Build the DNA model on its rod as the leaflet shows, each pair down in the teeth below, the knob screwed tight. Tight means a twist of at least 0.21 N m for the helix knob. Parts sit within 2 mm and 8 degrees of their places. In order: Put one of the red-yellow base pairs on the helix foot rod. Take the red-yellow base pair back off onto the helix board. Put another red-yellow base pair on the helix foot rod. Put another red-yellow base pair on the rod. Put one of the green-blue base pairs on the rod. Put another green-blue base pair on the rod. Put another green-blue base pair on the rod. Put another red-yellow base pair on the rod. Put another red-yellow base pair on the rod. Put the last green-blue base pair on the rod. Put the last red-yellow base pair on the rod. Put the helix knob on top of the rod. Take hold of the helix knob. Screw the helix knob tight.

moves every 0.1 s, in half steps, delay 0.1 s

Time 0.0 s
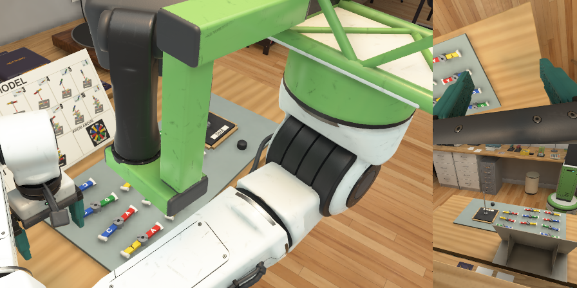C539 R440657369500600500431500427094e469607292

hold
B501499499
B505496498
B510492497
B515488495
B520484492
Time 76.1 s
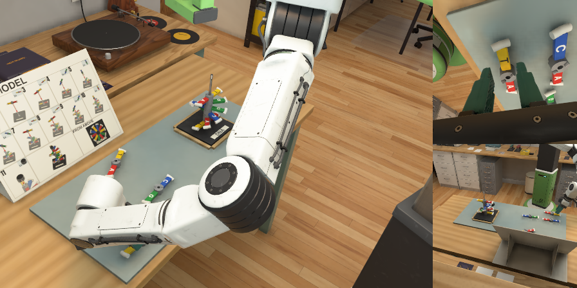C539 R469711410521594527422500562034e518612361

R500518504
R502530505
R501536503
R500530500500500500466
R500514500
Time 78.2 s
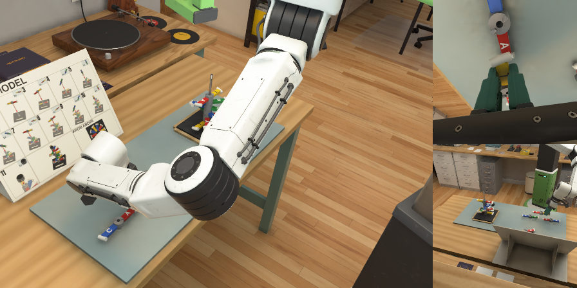C539 R463704442517594529414500551015e505615368

R494462608500484500500
R499462608500484500500
R501460607502482501500e444502546
R506458606502482501500
R510458606500484500500
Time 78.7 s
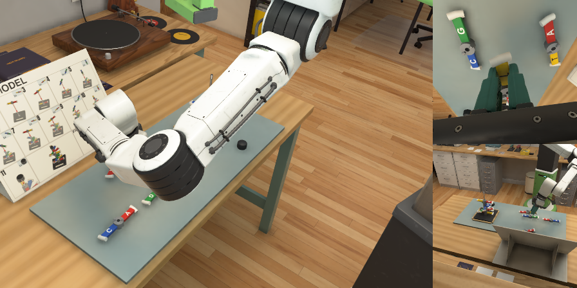C539 R463694471513594532407500538015e490616379

R515458606500484500500
R518456603500484500500
R523454601502484501500
R530452601502484501500
R536452597500482500500
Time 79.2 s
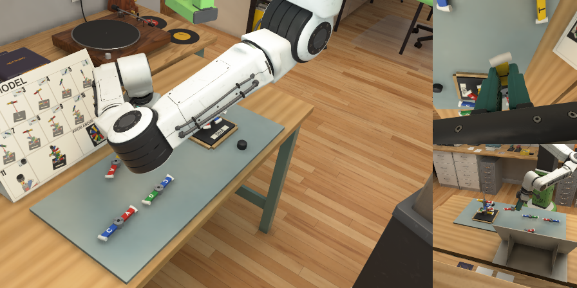C539 R468683498508594533403500524015e477617395

R543450594500482500500e455496583
R550448588500484500500
R557448582500484500500
R565448574503484499500
R573448569502484501500
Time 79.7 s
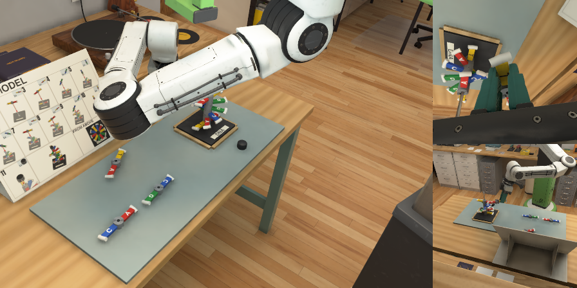C539 R481670521503594534400500509015e466617417

R580448559500486500500e477492597
R583450550500488500500
R572460534
R555472523500496500500
R530486510
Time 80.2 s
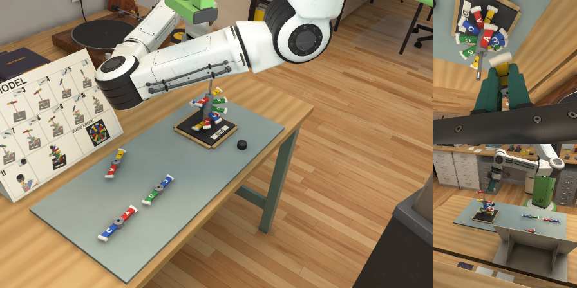C539 R500658534499594534400499499015e461616441

hold
hold
hold
R516502498
R534506497
R544512494
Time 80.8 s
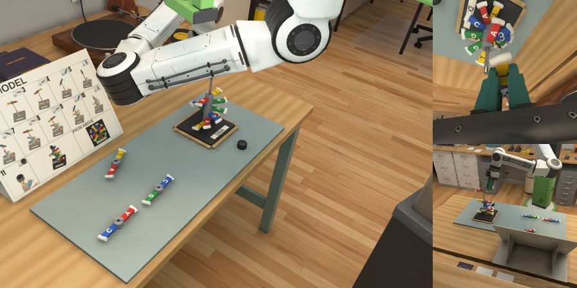C539 R503657534499594534400500498015e461616445

R539518495501500498500
R527520498
R514520502
R507518505
R503516508
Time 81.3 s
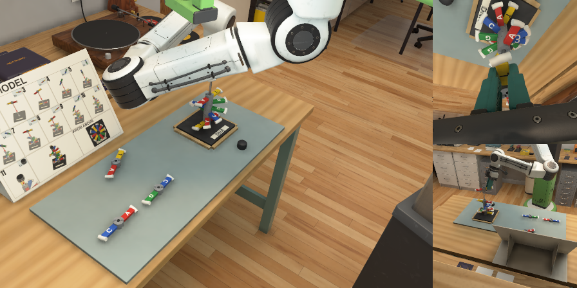C539 R512661534500594534400501498015e464620448

R502522505
R500532500e505508493
R499548497
R498560499
R500562500
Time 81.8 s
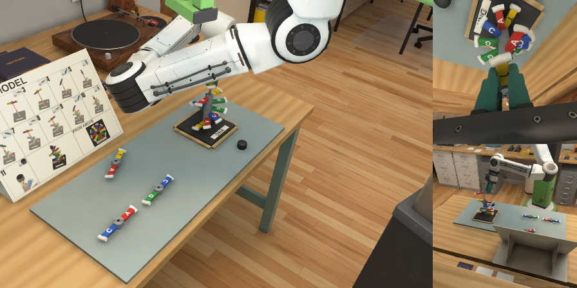C539 R512669534500594534400500498015e465623447

R501556498
R501540498
R500524500500500500519
R500510500
R500504500
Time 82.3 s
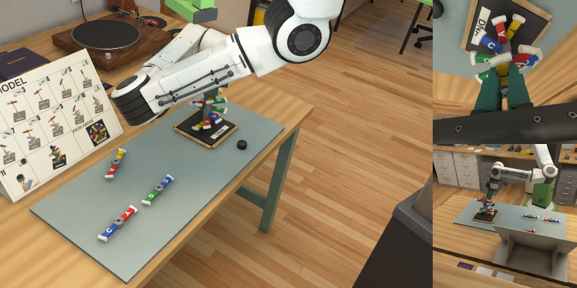C539 R512682534500594534400501498015e468629444

hold
hold
hold
hold
hold
R492480494
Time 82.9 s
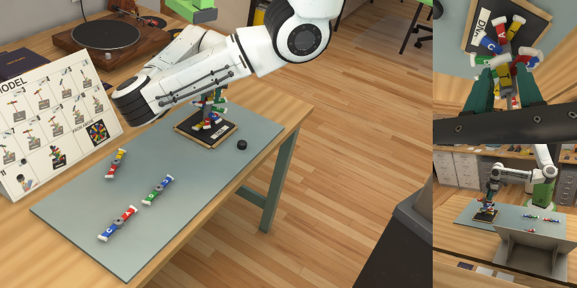C539 R512683535500594534400501498034e469629444

R477464493499500502500
R443460496
R412470498e476456464
R393478486e480456444
R396486468e489466428
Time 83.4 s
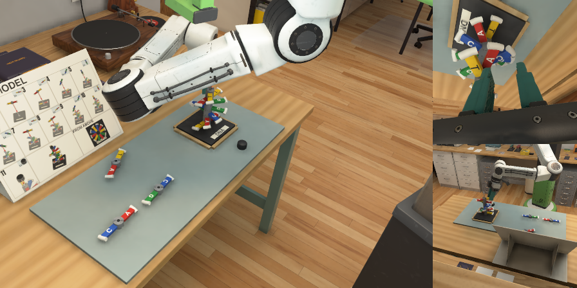C539 R499675533499594534400500499034e465623439

R411498444500502500500e500476411
R425510424500506500500e511480401
R442522409500516500500e520482394
R458528403500524500500e528482395
R473534398500530500500e535482400
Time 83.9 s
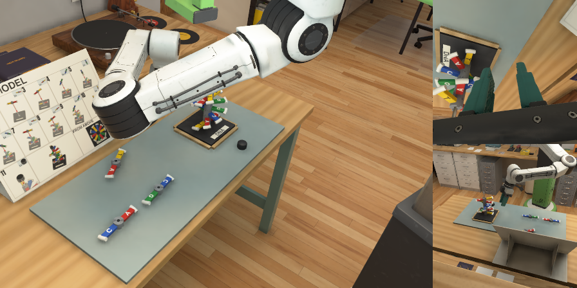C539 R478677515502594534400500507034e465616416

R482538397500532500500e539482406
R489542396500532500500
R495546396500532500500
R501548399500532500500
R503550399498530499500
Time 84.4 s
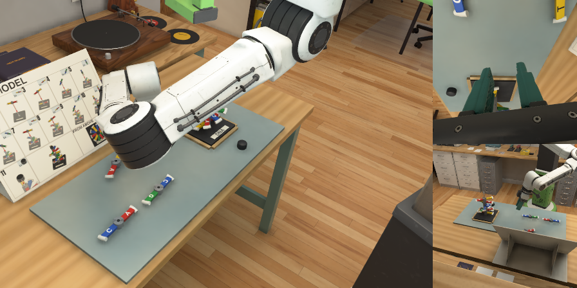C539 R474687491511594533405500532034e476612392

R505554400498524499500
R507556404500516500500
R509560406
R504562413
R500556433
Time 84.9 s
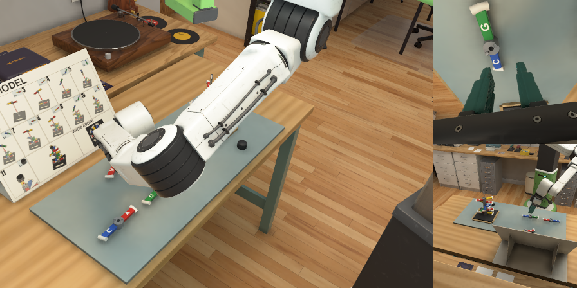C539 R476703463516594530412500548034e490611377

R496544453
R497524477
hold
R500500500
hold
hold
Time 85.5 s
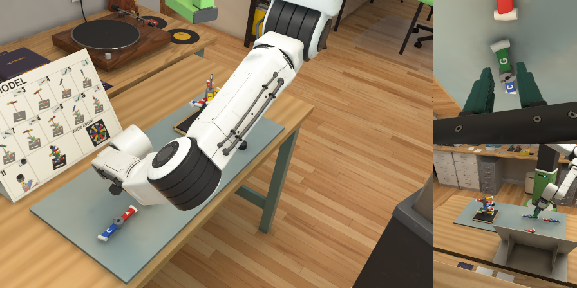C539 R475711455516594530412500548034e497614373

R501512503
R501526503500502500500
R503534503
R501532503500500500466
R501522503
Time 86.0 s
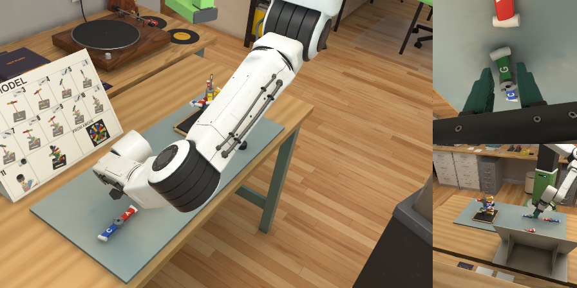C539 R475716455517594530413500549034e497617374

hold
hold
hold
hold
hold
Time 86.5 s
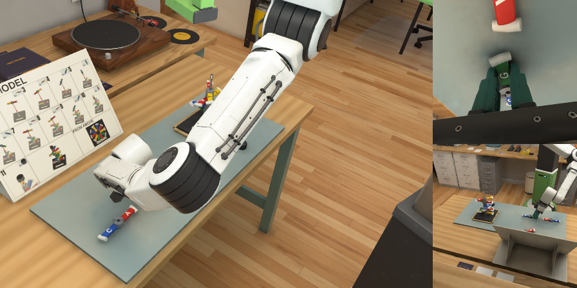C539 R475718455517594530413500549016e497619375

hold
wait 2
R499476502e489480495
R496450509500498500500
R485430535500488500500
R477426566500476500500
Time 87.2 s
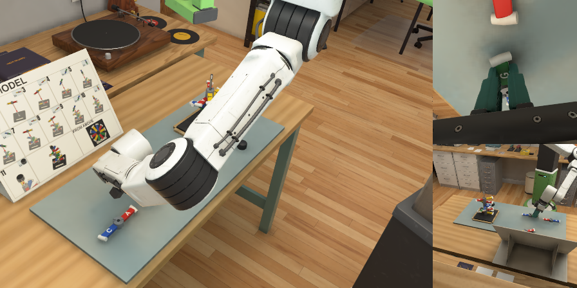C539 R475713456516594530412500548015e496615374

R473430586500468500500
R476438594500464500500
R481442598500462500500
R487444600500462500500
R495446600500462500500
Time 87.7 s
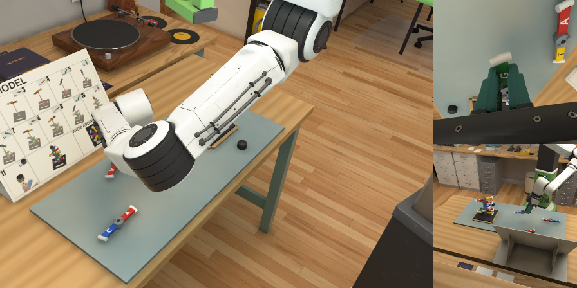C539 R469696478507594533402500522015e485614383

R504446601500462500500
R513446599502464501500
R523446596502464501500
R533444592500464500500
R544444587500464500500
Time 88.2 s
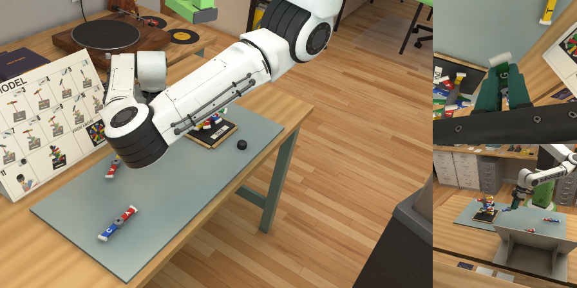C539 R471682503496594534401500489015e474618401

R557444578500466500500
R567446569500466500500e474514604
R577446560500466500500e481514609
R585448550502466501500e489514615
R592452540502468501500
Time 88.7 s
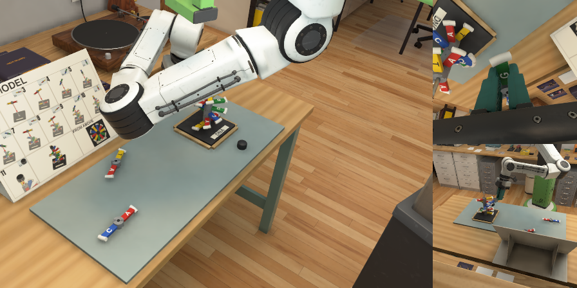C539 R486667523486594531409500458015e466623428

R594456530500472500500e497502618
R580466520500480500500e490478602
R558476511500490500500e488466575
R532486507e492476540
hold
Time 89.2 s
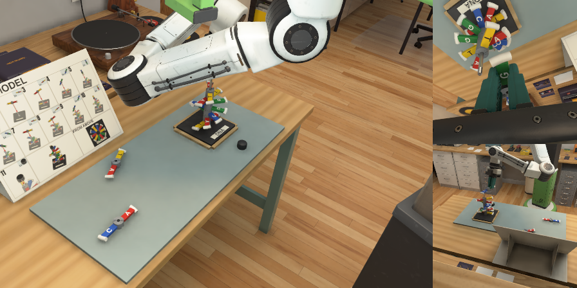C539 R506658530479594528419500441015e465621455

hold
hold
R515504506e496486520
R531508515e495474543
R537512522e497468555
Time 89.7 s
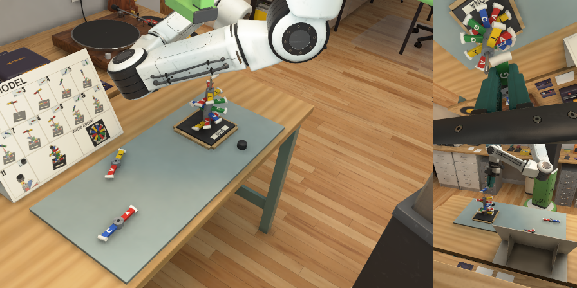C539 R510657531480594528420500440015e464619458

R533516520500498500500e499472549
R522518514e502486531
R510518508
R501518507
R499518508
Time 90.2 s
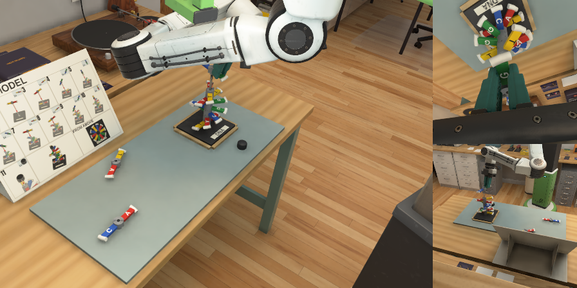C539 R517661535479594527420500439015e464614468

R500526506
R500538500
R501554498
R501560498
R500546500e506516490
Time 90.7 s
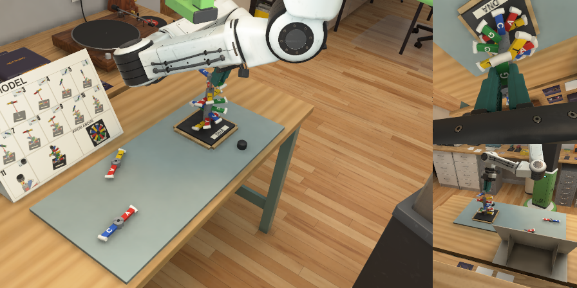C539 R517670536479594527420500440015e466619466

R500526500500500500519e502504496
R500512500
hold
hold
hold
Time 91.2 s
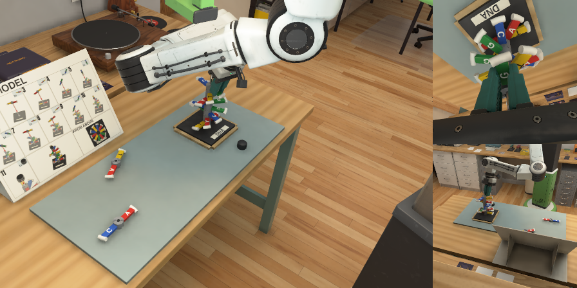C539 R517677536479594527420500440015e467621465

hold
hold
hold
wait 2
R503476497
R503448499
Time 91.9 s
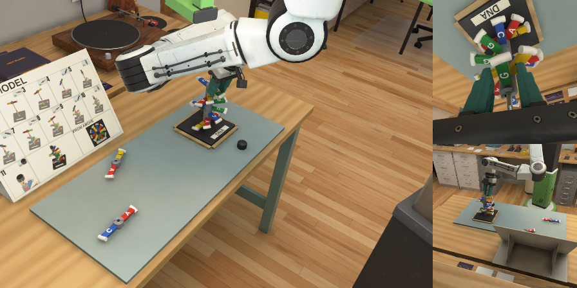C539 R517677536479594527420500440034e467621465

R486426518
R464416539500502500500e481450520
R442418547500508500500e474440506
R425428540500516500500e472442484
R408450518500520500500e469454448
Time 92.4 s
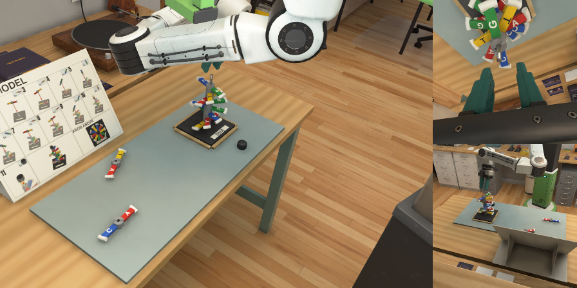C539 R510659542480594528419500442034e463611468

R398472495500520500500e472468421
R399500467502520501500e480486397
R408524449502520501500e490502383
R419542434500522500500e500512379
R428550427500522500500e510514383
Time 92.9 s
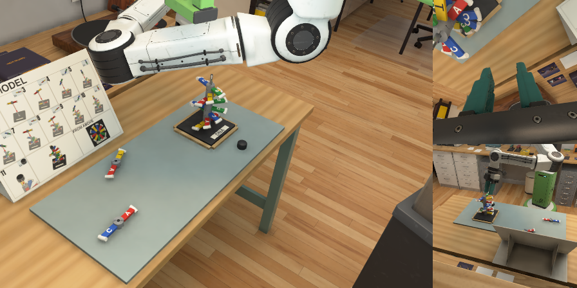C539 R485655539485594531410500457034e457604447

R437556422500522500500e519516387
R442560420500522500500e525516391
R447564420500522500500e530514402
R450564421500520500500e532512412
R452566422500522500500
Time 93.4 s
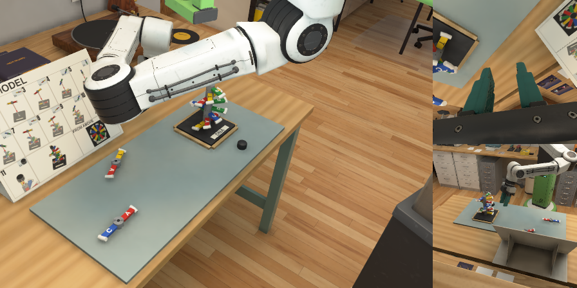C539 R467672517492594534402500478034e462608418

R453568420498522499500
R453570420500522500500
R455570421500522500500
R457572422500522500500
R458574424500522500500
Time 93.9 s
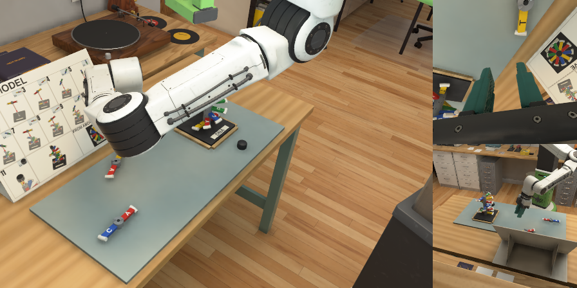C539 R455690497500594534400500498034e471612400

R457576426499520502500e526522478
R457576432499518502500e522524488
R461564447500514500500
R471548464
R484526481
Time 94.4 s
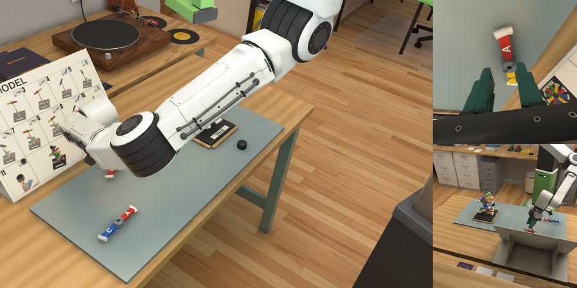C539 R445707481505594534401500513034e478619395

R494508493499500502500
hold
hold
hold
hold
R501512503
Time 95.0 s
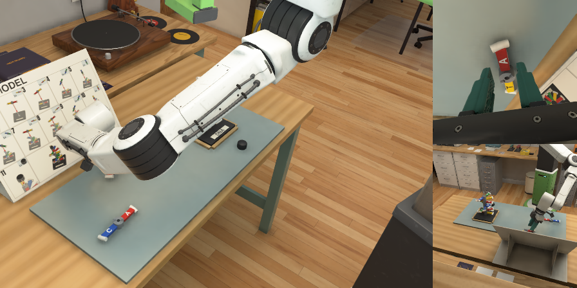C539 R442711478505594534401500513034e479621395

R501526503
R501534503
R499532502500500500466
R501522503
R502510501
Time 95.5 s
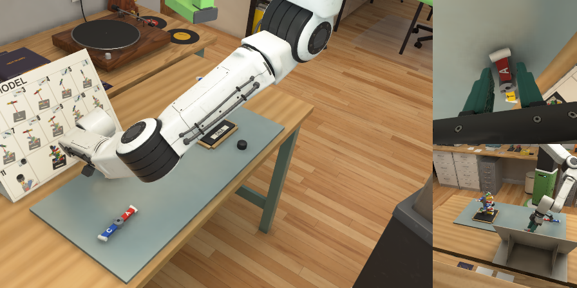C539 R443716479505594534401500514034e480625397

hold
hold
hold
hold
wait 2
R500478506
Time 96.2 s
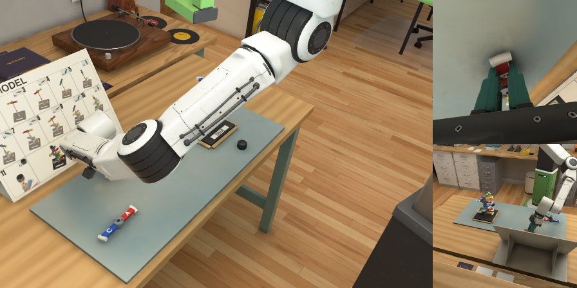C539 R443718479505594534401500513015e480625398

R501454520500498500500e482472497
R507438546500488500500e471464507
R514434571500476500500
R520434582500468500500
R525436580500462500500
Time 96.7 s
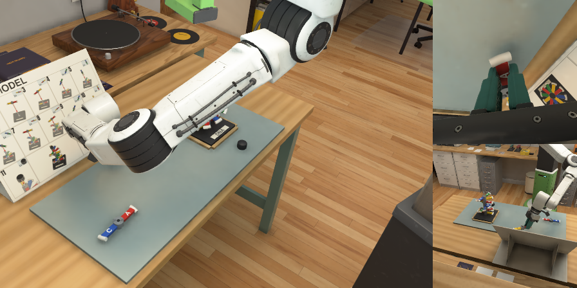C539 R444707488502594534400500505015e475619399

R531436578500460500500
R537438578500462500500
R540438575500462500500
R545438575500460500500
R551436571500460500500e476500564
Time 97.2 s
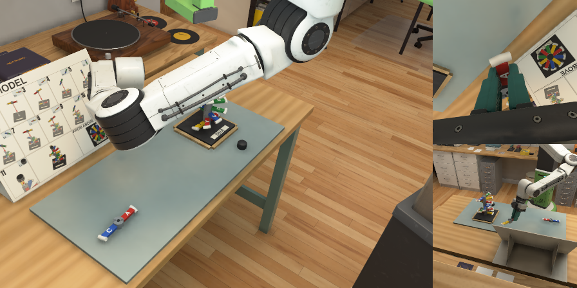C539 R453691508490594532404500471015e468616410

R559438568500460500500e477502571
R565440564500460500500e481506579
R571442560501460498500e484506586
R578442552500460500500
R584444543500460500500
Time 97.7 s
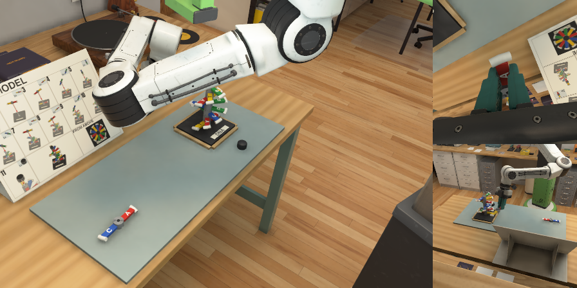C539 R469675526479594527421500439015e463617429

R590450533502462501500
R593456526502462501500e506508600
R597460516500460500500e501480608
R600466509500460500500e496454615
R603472497500462500500e500444615
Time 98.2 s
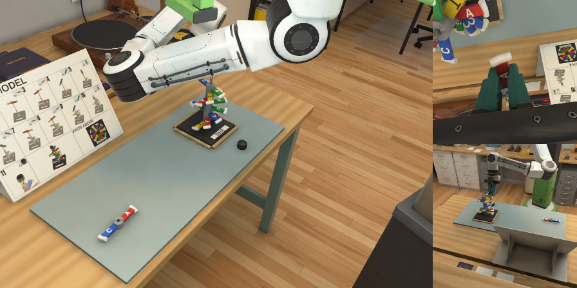C539 R492662534471594518447500415015e463617455

R600478489500466500500e511446610
R582484484498476499500e513454588
R561492484498488499500e512468559
R532496490e507484529
R512498496501498498500e502494510
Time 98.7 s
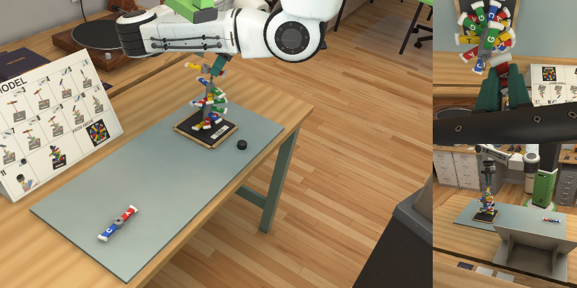C539 R515657531467594510470500405015e465605480

hold
hold
hold
R507504516e505484519
R514508530e510466539
